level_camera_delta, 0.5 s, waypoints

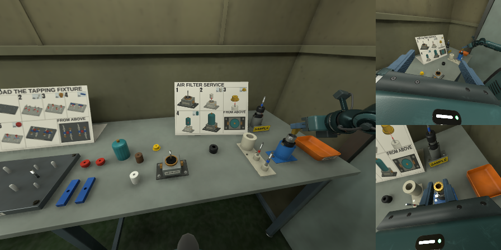R 438 274 415, -2 62 78, 100 0 3, 24. L -278 62 160, 67 7 74, 73 12 -68, 110. Base. Head 0 33. Camera 446, 0 54 84, 100 0 0

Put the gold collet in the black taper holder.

R501518500500498501477 L500500500500500500500 B500500500
